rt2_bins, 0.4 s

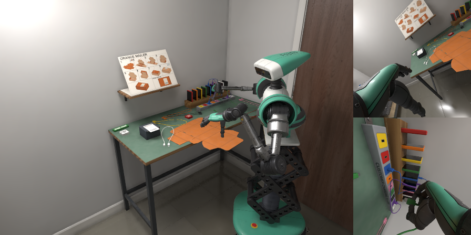R 414 -618 1008, -46 -72 -52, 81 -58 7, 3, tips 17 34 106, 18 59 108, 7 45 63, -10 43 56, -22 42 51. L 370 341 1129, 24 -13 -96, -84 46 -27, 96, tips 15 12 123, 21 -106 124, 4 -106 125, -13 -107 122, -28 -104 102. Base. Camera 253 1551 1763, 23 -88 -42, -97 -24 -4

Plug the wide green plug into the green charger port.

0 139 134 133 117 148 139 255 128 125 130 128 131 130 128 128 128 128 128 128 128 128 128 128 128 128 128 128 128 0 128 128 128 128 128 128 128 128 128 128 128 128 128 128 128 128 128 128
